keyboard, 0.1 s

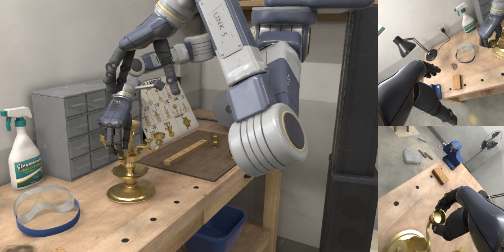R -188 346 978, 1 100 5, -30 5 -95, 27, tips 15 24 124, 24 66 126, 6 67 125, -10 43 56, -22 42 51. L -82 123 694, 0 100 0, 96 0 -28, 96, tips 15 12 123, 21 -106 124, 4 -106 125, -13 -107 122, -28 -104 102. Base. Camera 536, 0 28 96, 100 0 0

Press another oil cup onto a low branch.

R> f2 x15
